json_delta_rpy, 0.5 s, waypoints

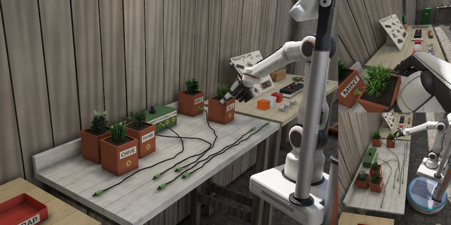R 656 -101 987, 62 23 -75, 35 -94 0, 136, tips 21 -16 175, 29 143 179, 6 146 178, -18 147 173, -40 146 147. Base. Camera -813 1206 1573, 80 -50 -33, -53 -85 0

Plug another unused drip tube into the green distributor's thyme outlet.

{"arm": {"position": {"x": -46.2, "y": -17.3, "z": 22.6}, "rotation": {"roll": -0.1, "pitch": 0.3, "yaw": 0.1}, "thumb": {"thumb_x": -0.1, "thumb_y": 2.2, "thumb_z": 0.9}, "index": {"index_x": 0.2, "index_y": 2.3, "index_z": -0.4}, "middle": {"middle_x": 0.1, "middle_y": 0.2, "middle_z": -0.1}, "ring": {"ring_x": 0.1, "ring_y": 0.3, "ring_z": -0.1}, "little": {"little_x": 0.6, "little_y": -0.6, "little_z": 0.1}}, "base": {"forward": 0.0, "left": -0.1, "turn_left": 0.0}}
